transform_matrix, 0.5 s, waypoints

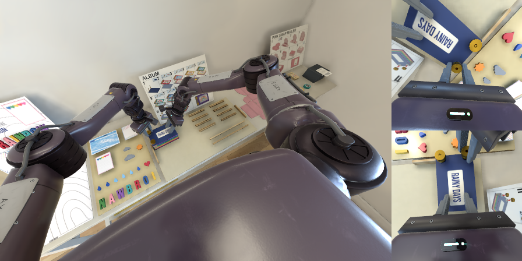R 540 -112 70, 0 50 -86, 100 0 1, 34. L 573 -3 76, 0 0 -100, -52 85 0, 24. Base. Head -31 58. Camera 115 -37 701, 45 -27 -85, -51 -86 0
right matrix: -0.003 1.000 0.005 0.540 0.865 0.000 0.502 -0.112 0.502 0.006 -0.865 0.070; gripper: 0.034
left matrix: -0.851 -0.524 -0.003 0.573 -0.524 0.851 -0.001 -0.003 0.003 0.001 -1.000 0.076; gripper: 0.024
base: 0.000 0.000 0.000
head: -0.537 1.012

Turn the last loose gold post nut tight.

right matrix: -0.001 1.000 0.002 0.539 0.867 0.000 0.498 -0.113 0.498 0.003 -0.867 0.066
left matrix: -0.985 0.171 -0.004 0.573 0.171 0.985 0.002 -0.003 0.005 0.002 -1.000 0.075; gripper: 0.000
